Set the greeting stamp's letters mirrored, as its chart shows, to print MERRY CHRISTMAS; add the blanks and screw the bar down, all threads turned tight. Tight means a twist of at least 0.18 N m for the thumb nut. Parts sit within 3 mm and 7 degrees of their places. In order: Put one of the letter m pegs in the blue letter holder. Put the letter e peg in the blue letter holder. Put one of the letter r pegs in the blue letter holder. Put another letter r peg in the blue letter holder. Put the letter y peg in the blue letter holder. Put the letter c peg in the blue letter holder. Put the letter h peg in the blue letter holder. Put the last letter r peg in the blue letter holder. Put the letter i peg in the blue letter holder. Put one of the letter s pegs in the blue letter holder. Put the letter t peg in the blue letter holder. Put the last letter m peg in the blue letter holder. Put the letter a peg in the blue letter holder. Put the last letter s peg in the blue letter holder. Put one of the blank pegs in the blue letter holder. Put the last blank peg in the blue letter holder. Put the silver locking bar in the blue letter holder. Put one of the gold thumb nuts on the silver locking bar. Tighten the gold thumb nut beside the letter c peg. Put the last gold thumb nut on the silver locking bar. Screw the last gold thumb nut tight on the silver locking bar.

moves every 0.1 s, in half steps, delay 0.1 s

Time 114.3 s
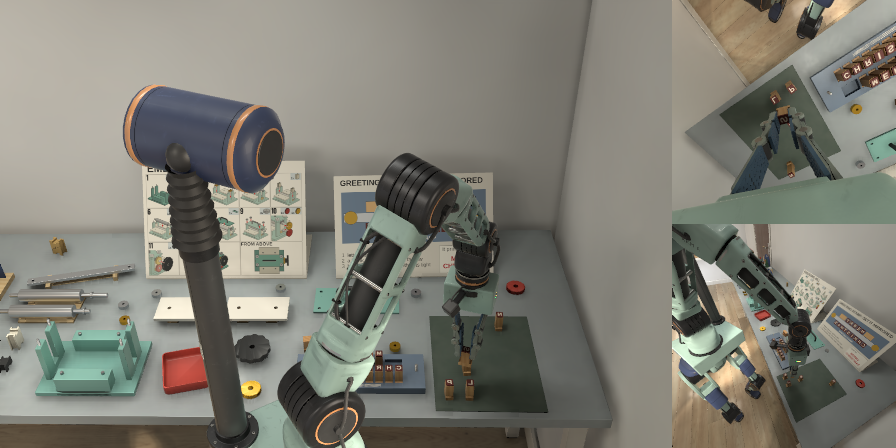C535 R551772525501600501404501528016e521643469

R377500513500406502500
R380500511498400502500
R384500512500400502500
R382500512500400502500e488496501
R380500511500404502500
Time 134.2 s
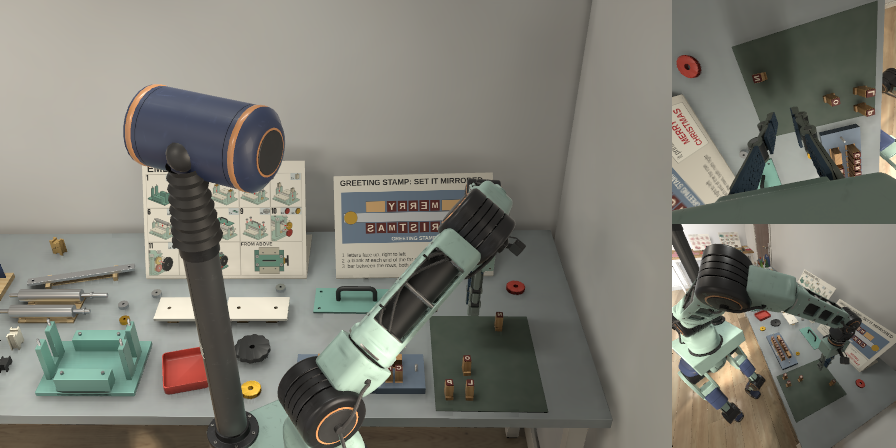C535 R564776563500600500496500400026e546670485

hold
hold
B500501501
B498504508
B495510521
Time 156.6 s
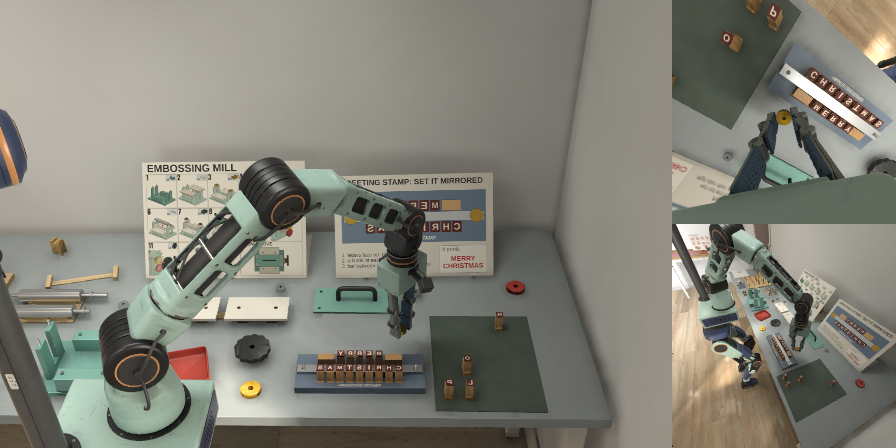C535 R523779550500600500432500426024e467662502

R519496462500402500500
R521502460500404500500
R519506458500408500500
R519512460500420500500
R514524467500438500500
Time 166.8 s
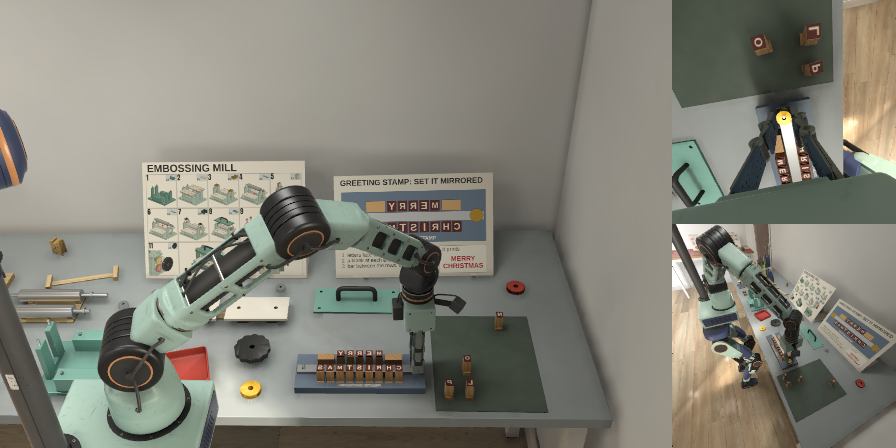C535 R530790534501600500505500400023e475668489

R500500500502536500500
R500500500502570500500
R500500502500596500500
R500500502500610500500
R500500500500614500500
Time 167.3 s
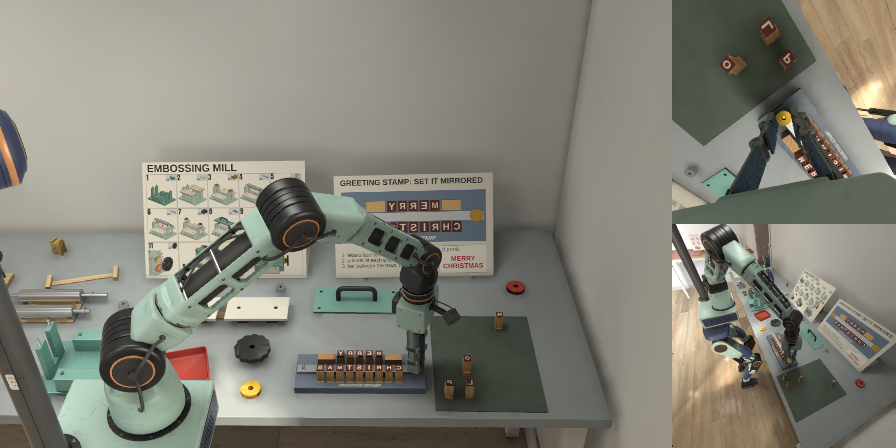C535 R530790534501600500450501413023e474667493

R500500500500616500500
R500500500500614500500
R500500502500614500500
R500500502500616500500
R500500500500614500500
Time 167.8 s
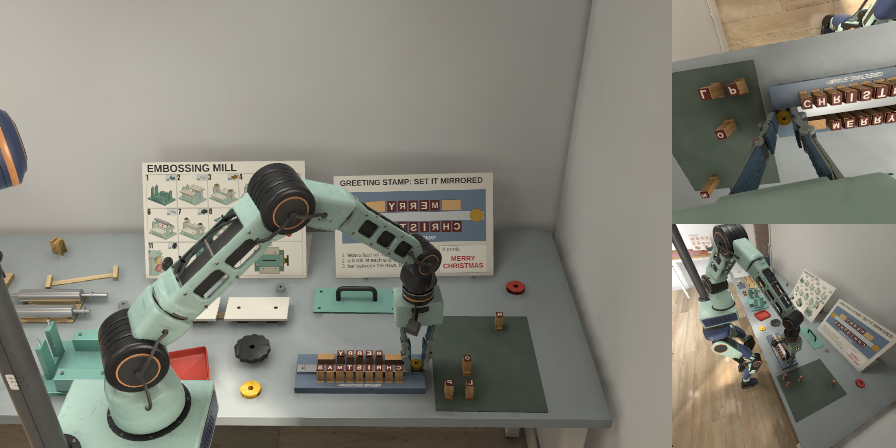C535 R530791534501600500400501502023e469665503

R500500500500616500500
R500500500500616500500
R500500500500614500500
R500500500500616500500
R500500500500616500500
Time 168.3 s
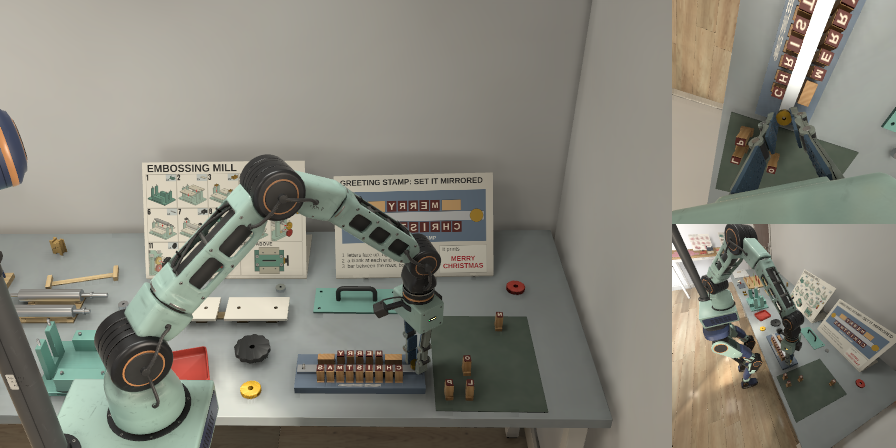C535 R530791535501600500455500589023e465665512

R500500500500618500500
R500500500500614500500
R500500500500614500500e486508529
R500500500500614500500
R498500500500618500500
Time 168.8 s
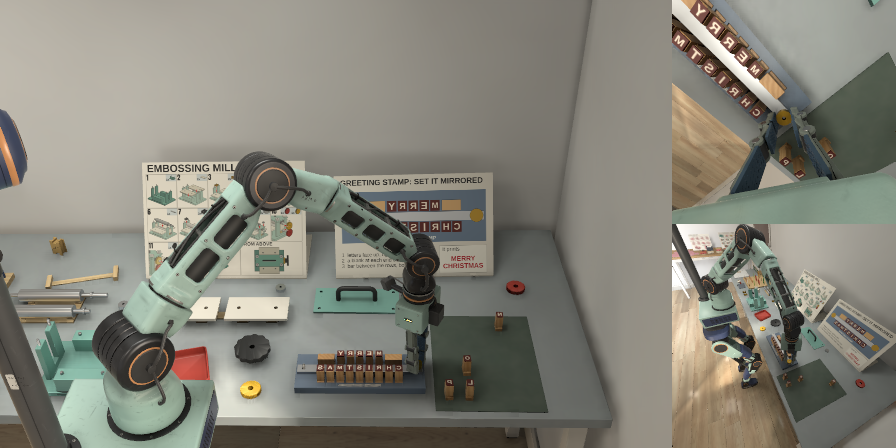C535 R530791535500600500558500581023e461668521

R498500500500616500500
R498500500498614500500
R498500500498616500500
R498500500500614500500
R498500500500614500500
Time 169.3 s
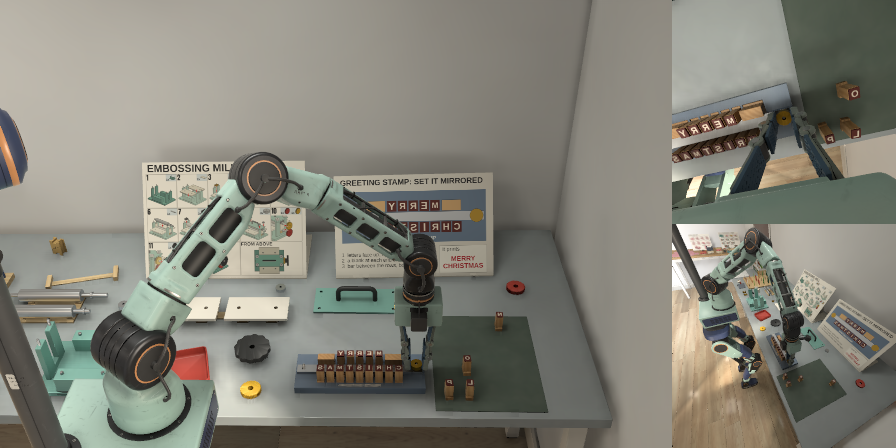C535 R530791535500600500599500487023e457672530

R498500500498616500500
R498500500498614500500
R498500500500614500500
R498500500500602500500
R498500500500586500500
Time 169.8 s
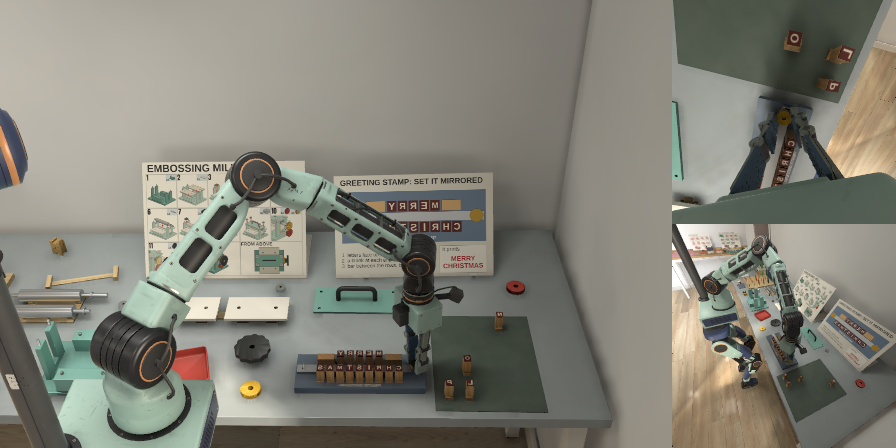C535 R530791535501600500545500411023e453677538

R498500500500552502500
hold
hold
hold
R498500500500500500510
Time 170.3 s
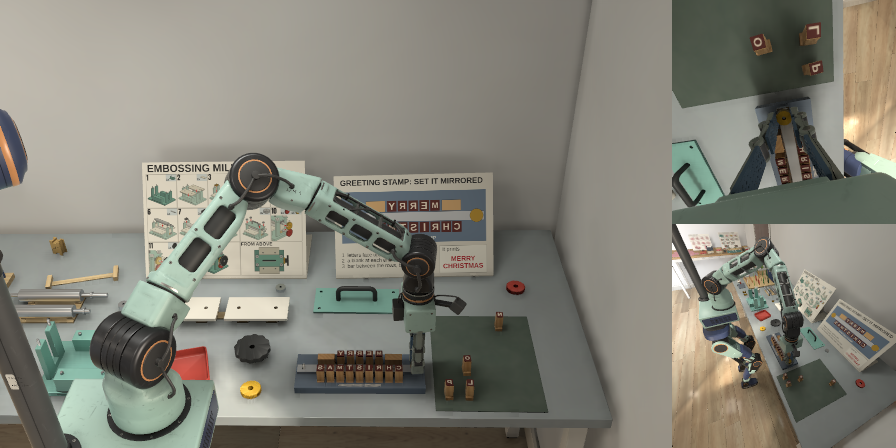C535 R530791535501600500505500400023e452680541

R498500500500500500506
R500500500
hold
R502500498500480500500
R500500500500444500500
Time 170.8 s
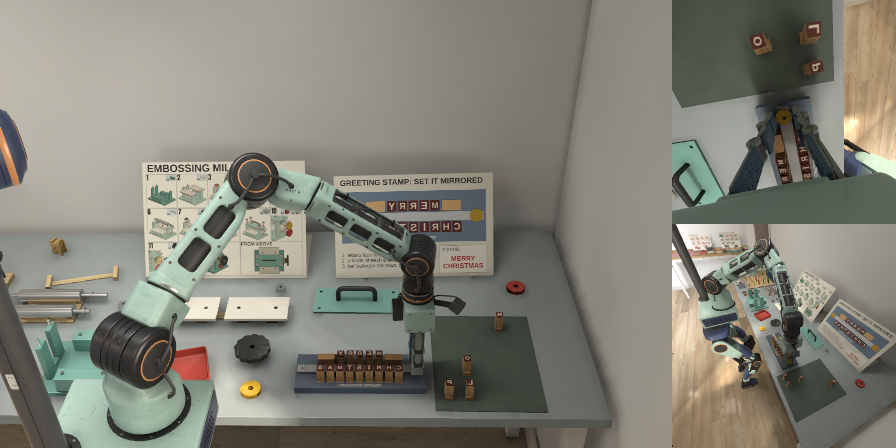C535 R529791535501600500506500400029e451680541

R500500500500414500500
R500500500498396500500
R502500500500388500500
R500500500500386500500
R500500498500384500500
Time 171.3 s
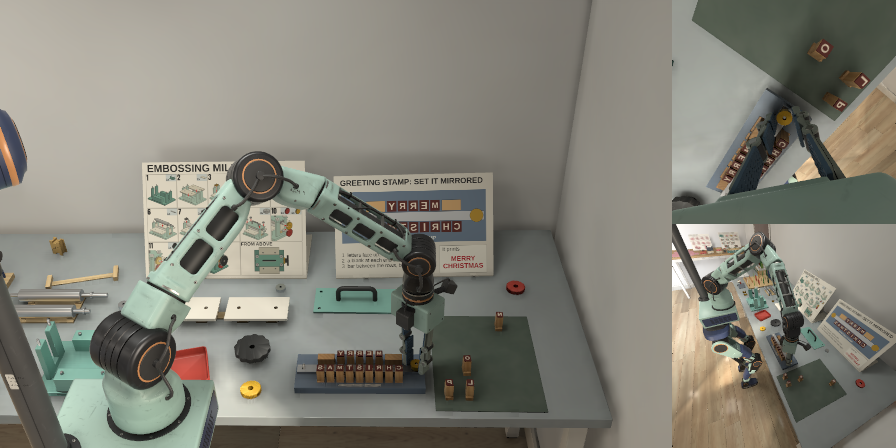C535 R530791535501600500581499441029e454675535

R498500500500386500500
R500498500500386500500
R500498500500384500500
R500500500500386500500
R500500500500384500500
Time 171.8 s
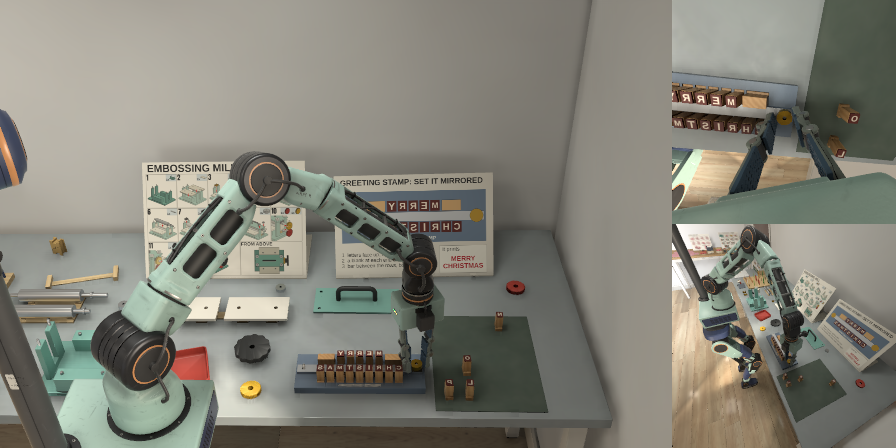C535 R530791535501600500590499544029e458670527

R500500500500386502500
R500500500500386502500
R502500500500384500500
R500500500500386500500
R498500500500384500500
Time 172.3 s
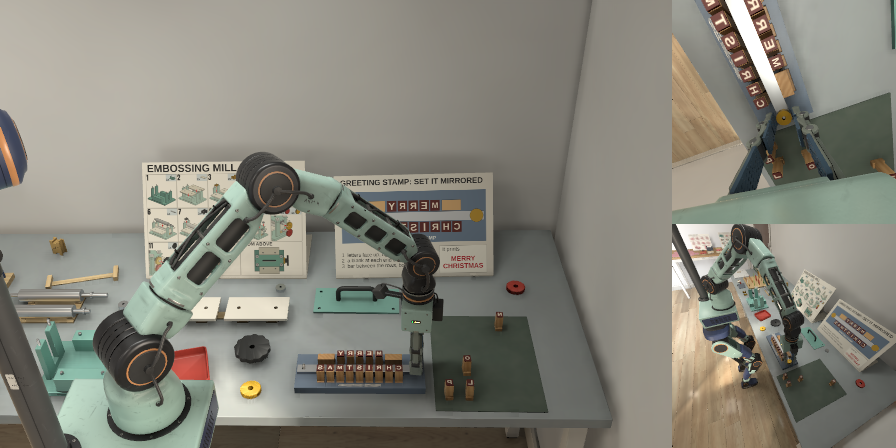C535 R530791535501600500503500600029e462667518

R500500500500384500500
R500498500500384500500
R500500500500384500500
R500500500500386502500
R500500500500386502500
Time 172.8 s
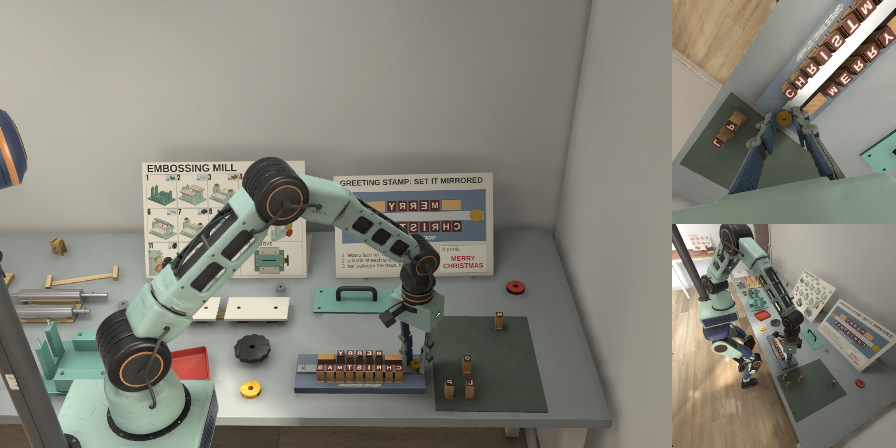C535 R530791534501600500413501550029e466665508

R500500500500384500500
R500500500500384500500
R500500500500384500500
R500502500500386500500
R500500500500386500500
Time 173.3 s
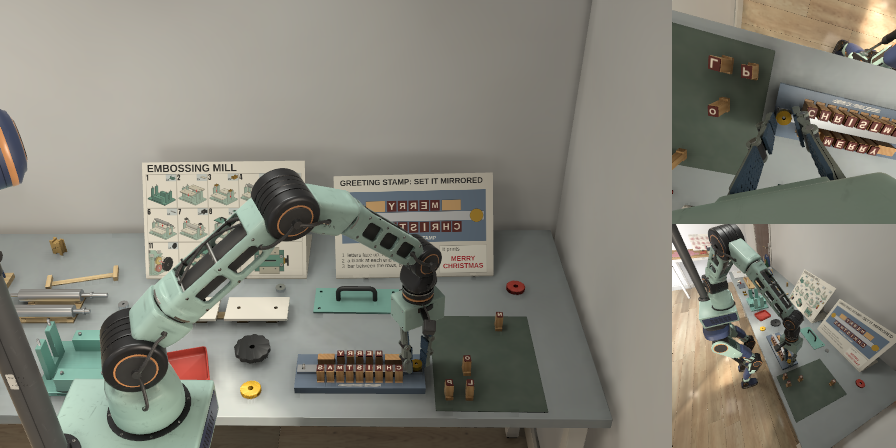C535 R530791535501600500411501455029e471665499

R500500500500386500500
R500500500500392500500
R500500500500402502500
R500500500500430500500
R502500500502468500500
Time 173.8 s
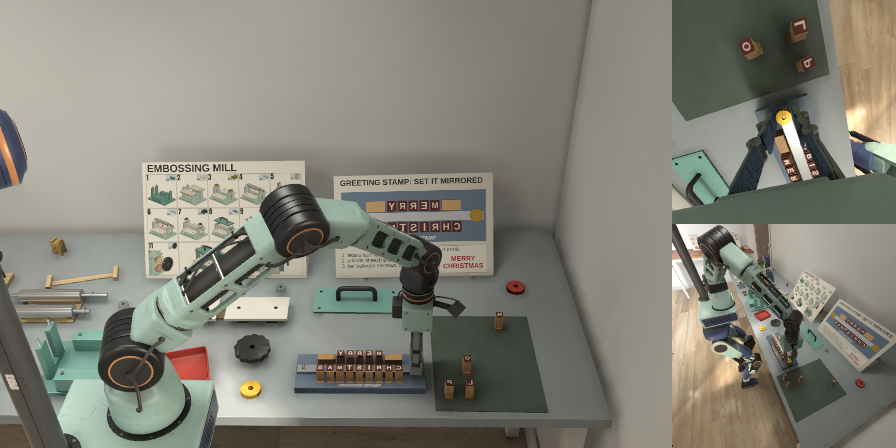C535 R530791535501600500497500400029e475668490

hold
R500500500500500500500
hold
R500500500500500500488
R500500500
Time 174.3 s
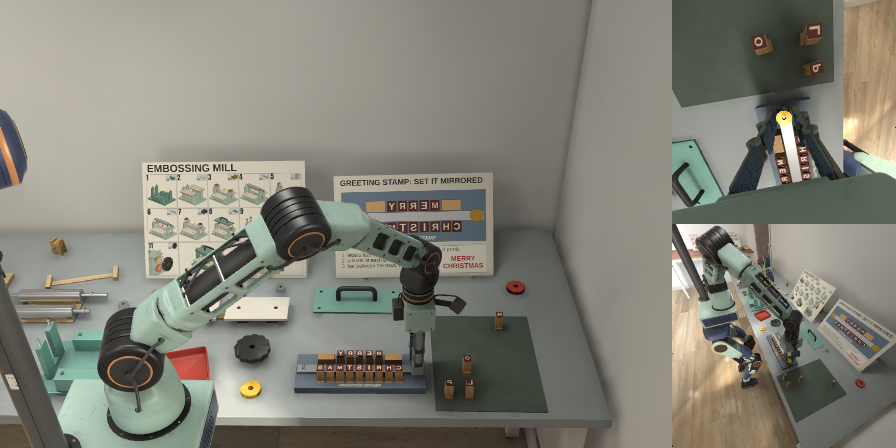C535 R530791534501600500505500400029e476668489

hold
hold
hold
hold
R500500500500520500500
R500500502500554500500
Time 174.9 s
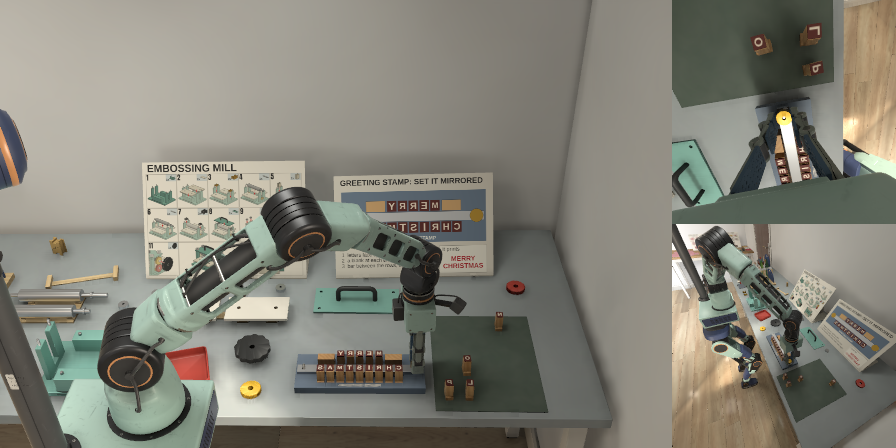C535 R530791534501600500505500400023e476668489

R500500502500584500500
R500500502500604500500
R500500502500614500500
R500500502500616500500
R500500502500614500500
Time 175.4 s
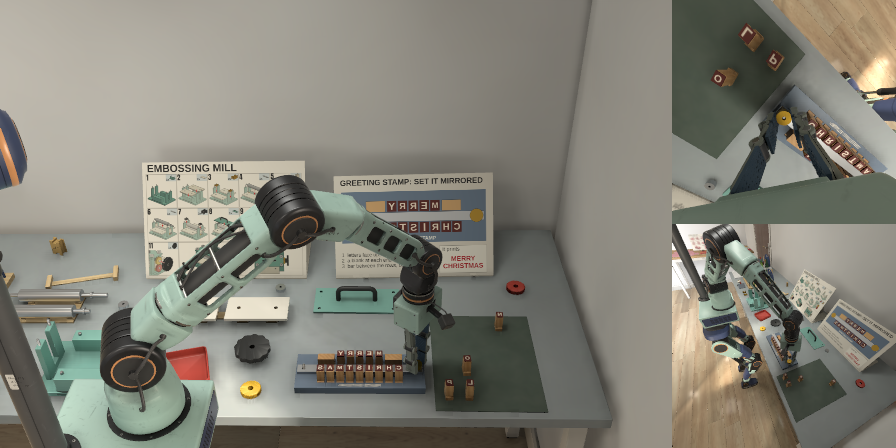C535 R530791534501600500433501426023e473666496

R500500502500614500500
R500500502500616500500
R500500502500614500500
R500500502500616500500
R500500502500616500500
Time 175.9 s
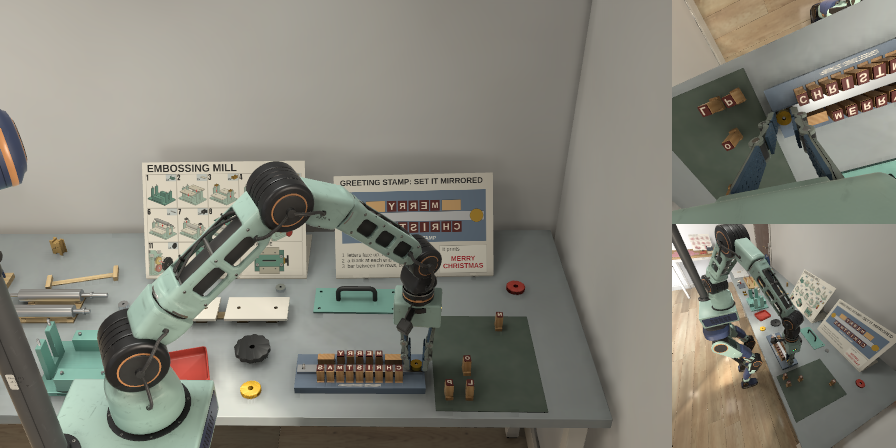C535 R530791534501600500403501524023e468665505

R500500502500614500500
R500500500500614500500
R500500500500616500500
R500500500500616500500
R500500500500616500500
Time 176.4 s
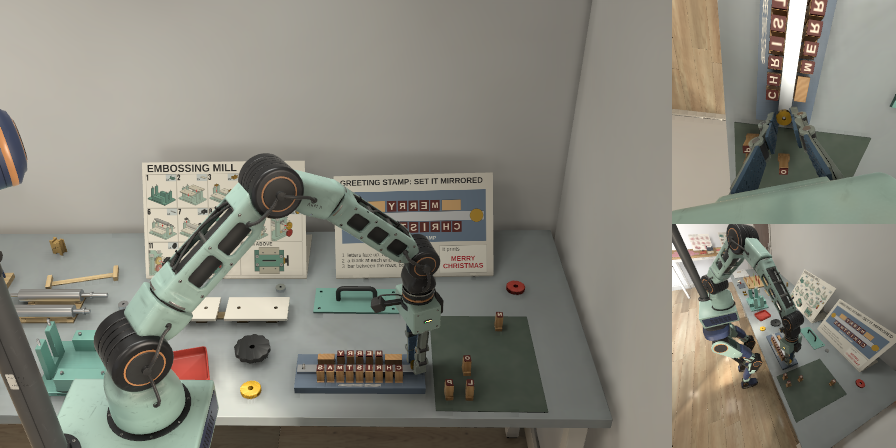C535 R530791535501600500476500597023e464666515

R500500500500614500500
R500500500500614500500
R500500500500616500500
R500500500500616500500
R500502500500614500500
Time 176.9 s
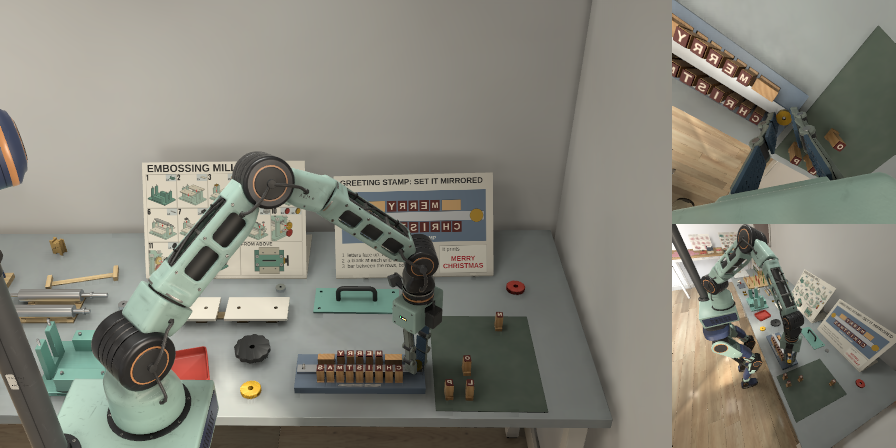C535 R530791535501600500575500566023e459669524

R500502500500614500500
R500502500500614500500
R500502500498614500500
R500502500498616500500
R500502500500616500500
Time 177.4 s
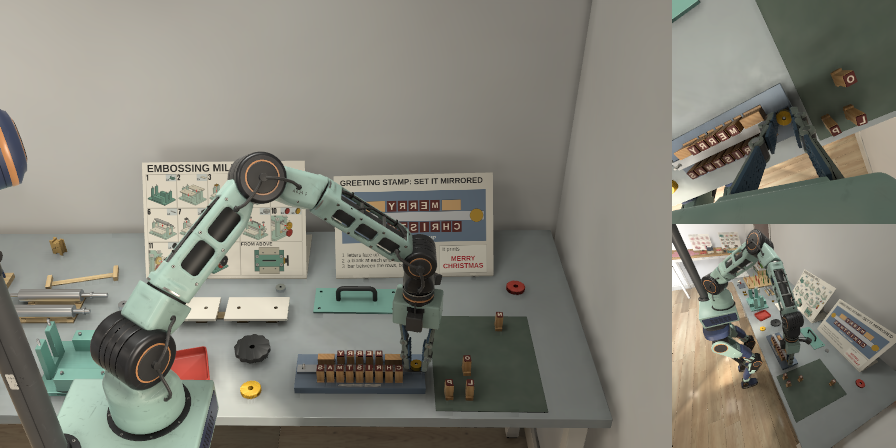C535 R530791535501600500594500466023e455674533

R500502500500614500500
R500500500500608500500
R500502500500598500500
R500500500500572500500
R500500500500534500500
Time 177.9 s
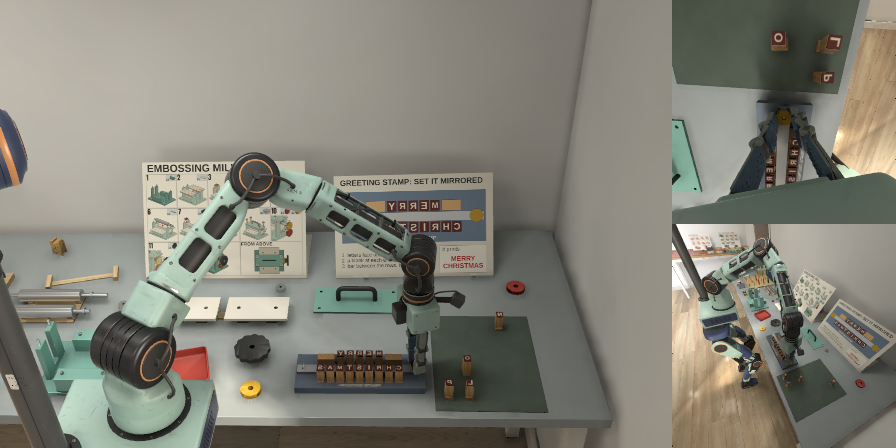C535 R530791535501600500520500402023e452680540

hold
hold
R500500500500498500510
R500500500500498500506
hold
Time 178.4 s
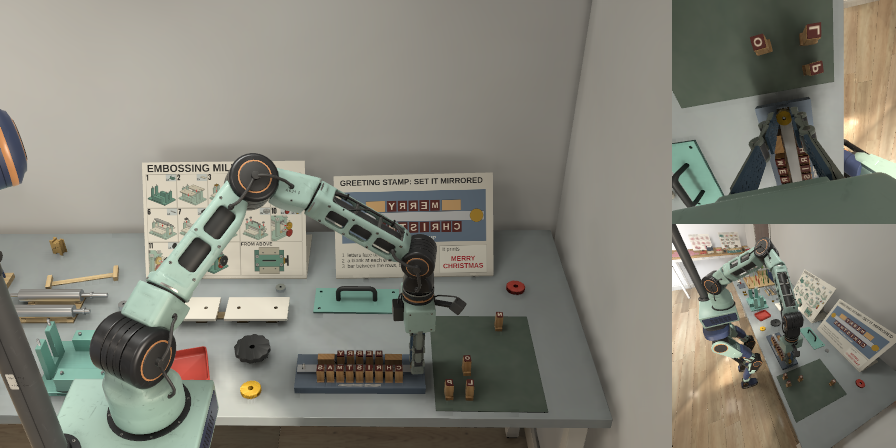C535 R530791535501600500505500400024e451681541

hold
R500500500500494500500
R500502500500464500500
R500502500498430500500
R500500500498404500500
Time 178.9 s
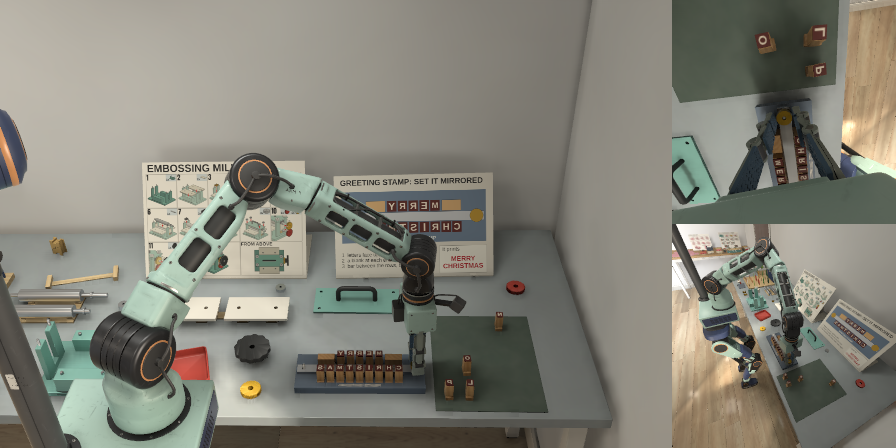C535 R530791535501600500517500401029e452680540

R498498500500392500500
R500498498500386500500
R500500498500384500500
R500500502500384502500
R500500500500384502500
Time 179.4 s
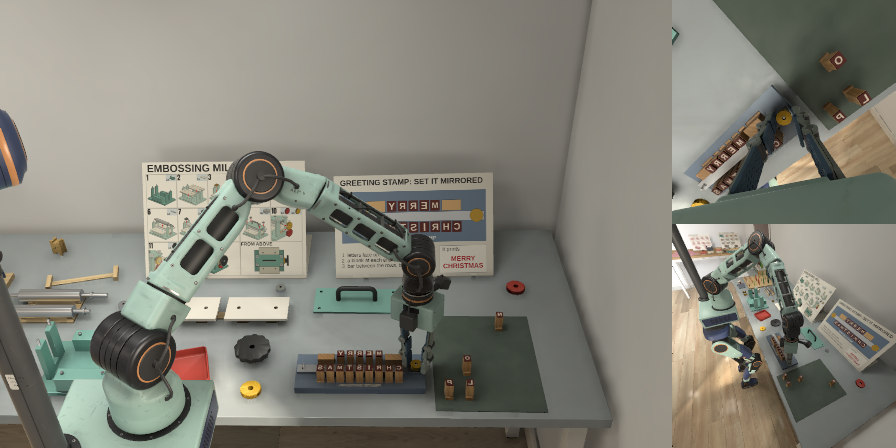C535 R530791535501600500592499460029e455674533

R500500500500386500500
R500500500500386500500
R500500500500384500500
R502500500500386500500
R500498500500386500500
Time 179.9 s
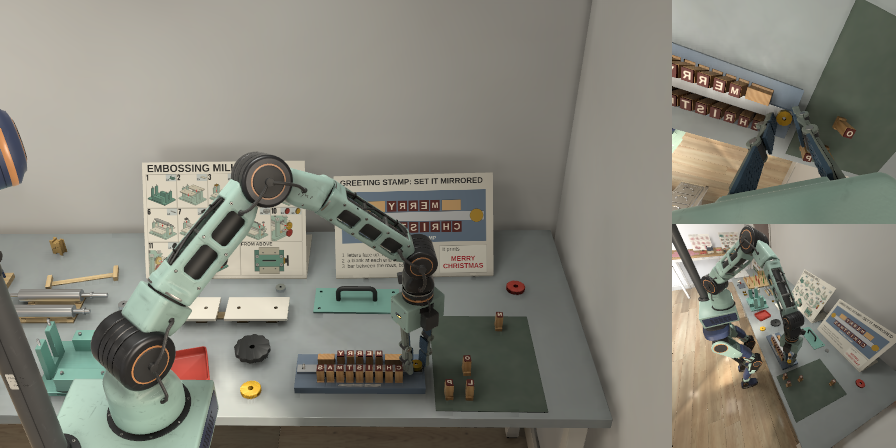C535 R530791535501600499578500563029e459669525

R500500500500384500500
R500500500500384502500
R500500500500384502500
R500500500500386500500
R500500500500386500500
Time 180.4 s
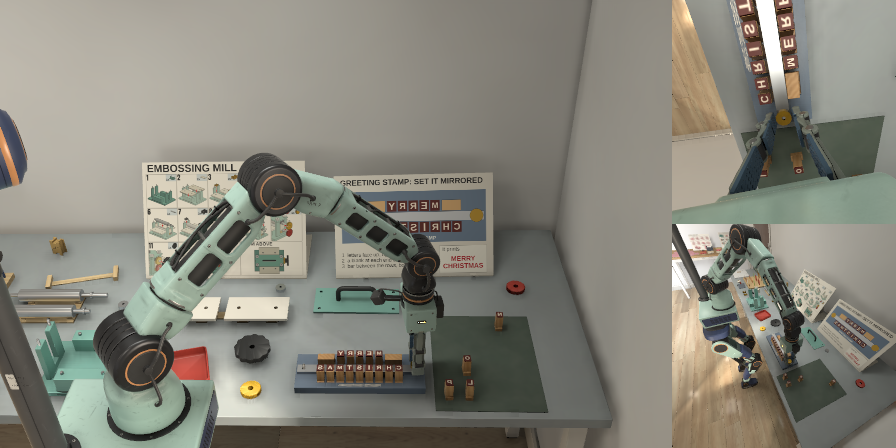C535 R530791535501600500481501598029e464666515

R500500500500384500500
R500500500500384500500
R498500500500388502500
R500500500500384502500
R500500500500384500500
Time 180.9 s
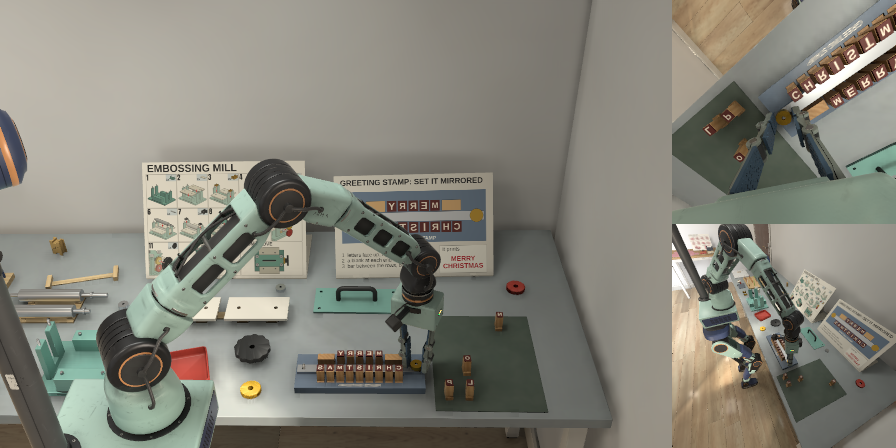C535 R530791535501600500405501530029e468665506

R500500500500386500500
R500500500500384500500
R500500500500384500500
R500500500500384500500
R500500500500386500500
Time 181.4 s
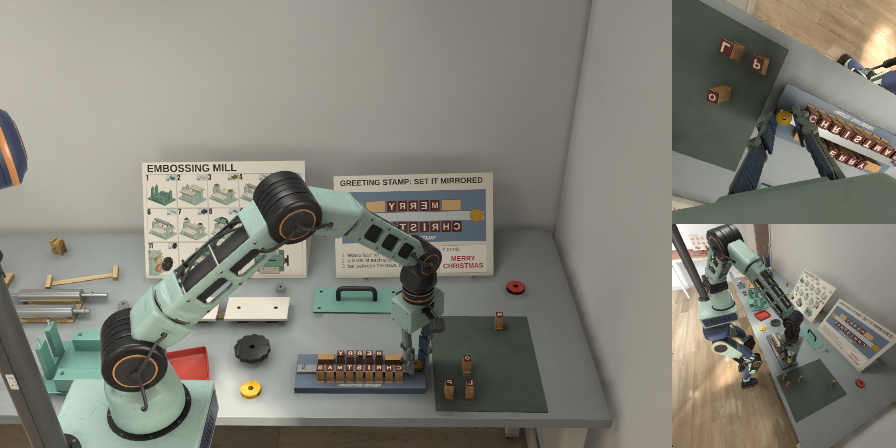C535 R530791535501600500422501438029e472666497

R500500500500398502500
R500500500500414502500
R500500500502448500500
hold
R500500500500498500500
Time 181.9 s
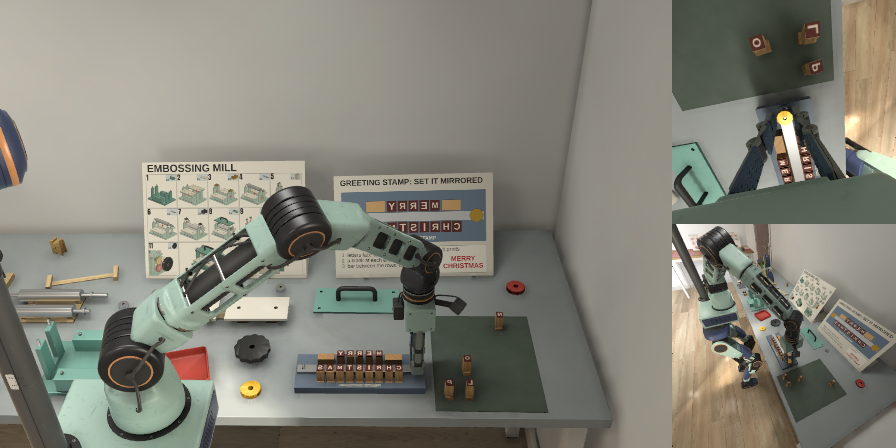C535 R530791535501600500504500400029e476668489

hold
hold
R498500500500500500483
hold
R500500500
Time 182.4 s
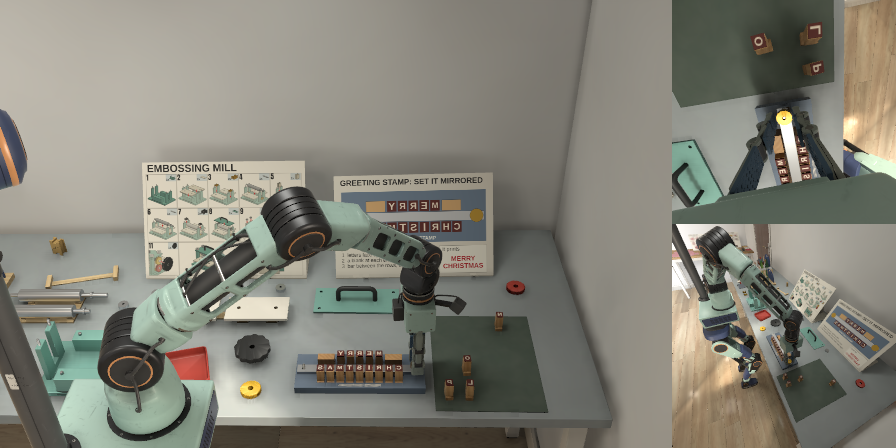C535 R530791535501600500505500400026e476668489

hold
hold
hold
R500500500500506500500
R502500502500538500500
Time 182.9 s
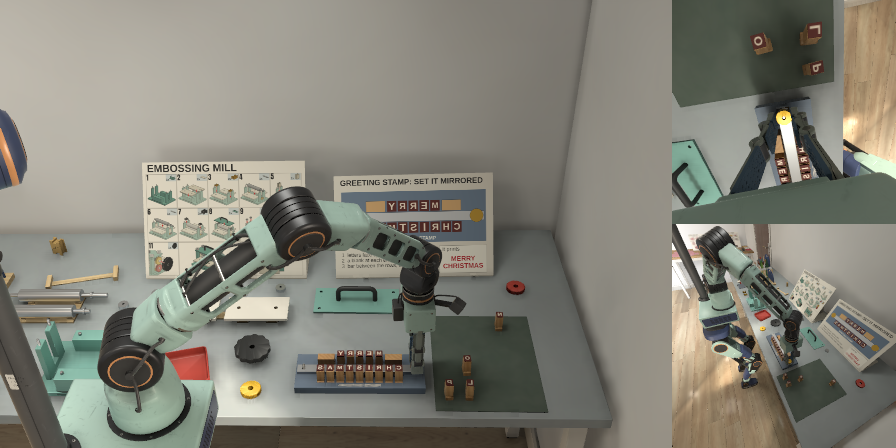C535 R530791534501600500505500400023e476668489

R502502502500572500500
R502502502500596500500
R502502500500610500500
R502502500500618500500
R500502500500616500500
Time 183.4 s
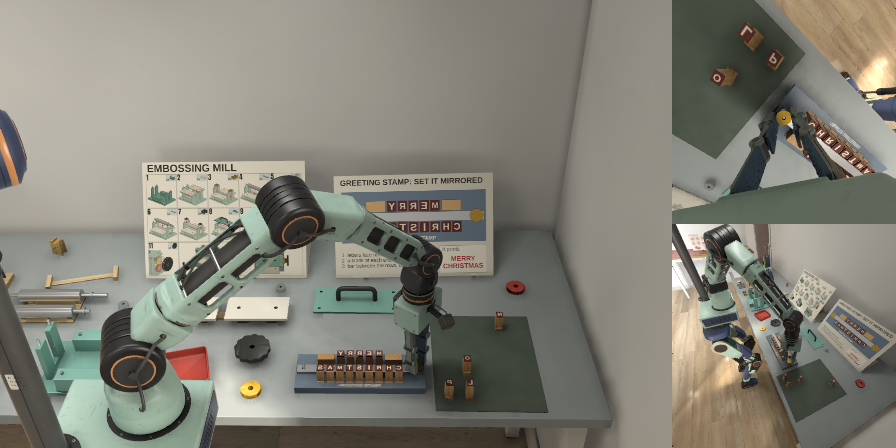C535 R530791535500600500433500426023e473667495

R500502500500616500500
R500502500500616500500
R500502500498616500500
R500502500498618500500
R500502500500618500500
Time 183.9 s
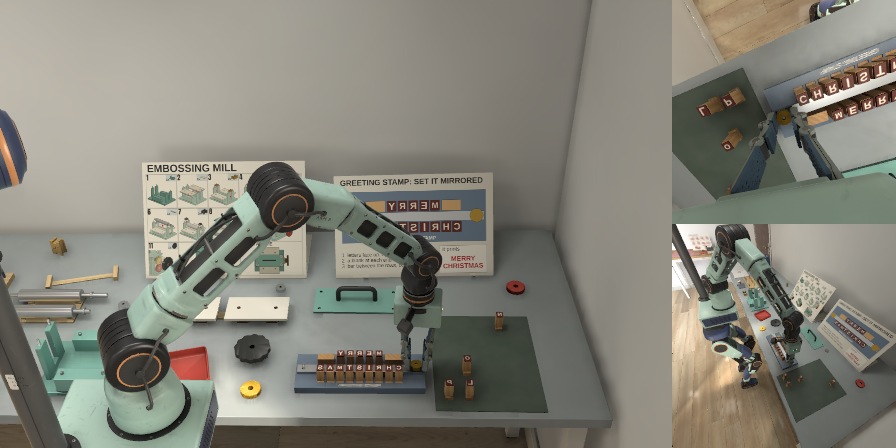C535 R530791535501600500401500514023e469665504

R500502500500616500500
R500502500500616500500
R500502500500616500500
R500502500500616500500
R500502502500618500500
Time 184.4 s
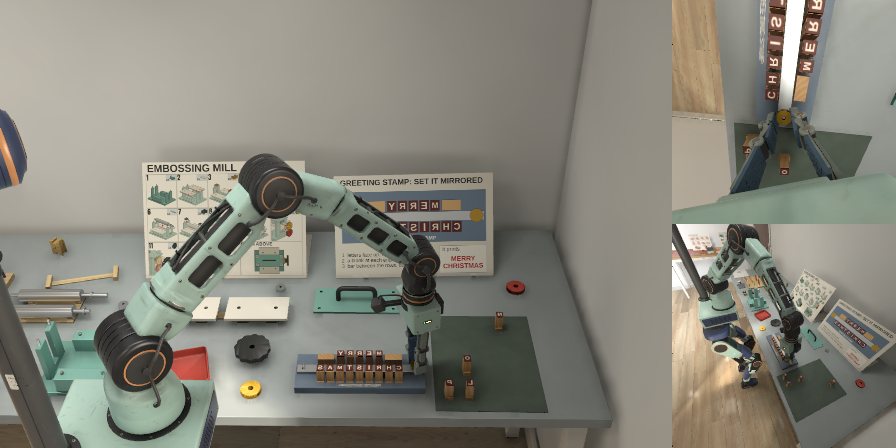C535 R530791535501600500478500598023e464666514

R500502502500616502500
R500502502500614502500
R500502502500614500500
R500502502500616500500
R500502502500614500500
